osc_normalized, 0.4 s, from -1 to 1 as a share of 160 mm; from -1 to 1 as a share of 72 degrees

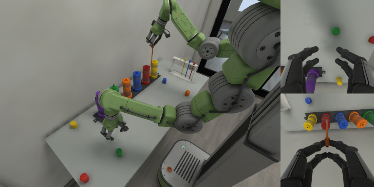R 613 -139 1120, 40 -2 -92, 3 100 -1, 6, tips 18 -11 145, 18 11 145, -18 5 143, -18 -6 143. L 430 396 874, 6 -1 -100, 0 100 -1, 47, tips 18 31 147, 18 -31 147, -18 -31 146, -18 31 147. Base. Camera 97 611 1507, 45 -57 -69, -77 -64 2

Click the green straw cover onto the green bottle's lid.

[0.181, 0.565, 0.020, -0.001, -0.001, 0.186, 1.00, 0.000, 0.000, 0.000, 0.000, 0.000, 0.000, 0.000, 0.000, 0.000, 0.000, 0.000, 0.000, -0.198, 0.164, -0.147, 0.005, 0.041, -0.001, 0.27, 0.000, 0.000, 0.000, 0.000, 0.000, 0.000, 0.000, 0.000, 0.000, 0.000, 0.000, 0.000, 0.000, 0.000, 0.000]
